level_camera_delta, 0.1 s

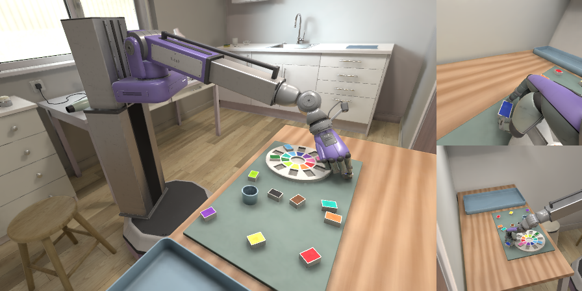R 358 411 550, 44 90 -4, -9 0 -100, 13, tips 15 22 122, 15 66 123, 7 34 81, -8 30 73, -17 31 64. Base. Camera 1245, -3 48 88, 100 6 0

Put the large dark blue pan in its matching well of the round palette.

R497481506500501500488t501515496i502487498m500499496r500499496l501499496 B500500500
